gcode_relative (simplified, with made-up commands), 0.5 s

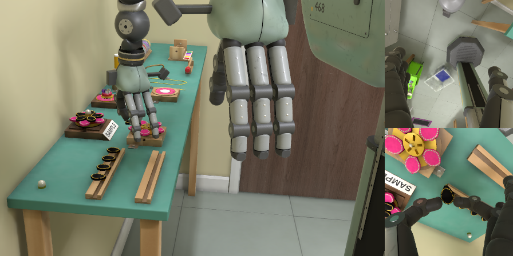R 464 -285 80, 4 -1 -100, -34 94 -2, 15, tips 0 -19 129, 23 87 140, 0 14 130, -23 86 140. L 404 269 311, 0 0 -100, 0 -100 0, 126, tips 0 76 145, 23 -74 147, 0 -74 147, -23 -74 147. Base. Camera 570 704 488, -24 -89 -39, -97 24 4

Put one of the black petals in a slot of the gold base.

T1 G91 G1 X-28.6 Y-50.2 Z-22.4 A0.8 B-0.4 C10.7 S0.6
T2 G91 G1 X-0.1 Y-0.8 Z0.2
